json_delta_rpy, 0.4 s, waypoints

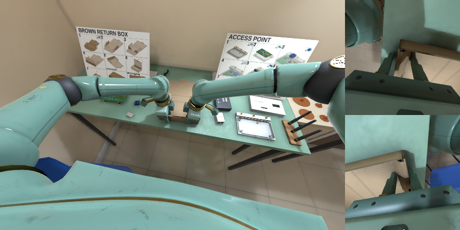R 453 -6 838, -1 16 -99, -100 -5 0, 31. L 447 100 838, 0 -15 -99, 100 3 -1, 46. Base. Camera 138 14 1351, 53 10 -84, 19 -98 0

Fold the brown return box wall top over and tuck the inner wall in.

{"right": {"position": {"x": -3.7, "y": -0.8, "z": -3.2}, "rotation": {"roll": -0.4, "pitch": 0.2, "yaw": 0.0}, "grip": 0.24}, "left": {"position": {"x": -3.9, "y": 0.3, "z": -0.3}, "rotation": {"roll": 0.0, "pitch": -0.1, "yaw": -0.1}, "grip": 0.39}, "base": {"forward": -0.1, "left": 0.0, "turn_left": 0.0}}
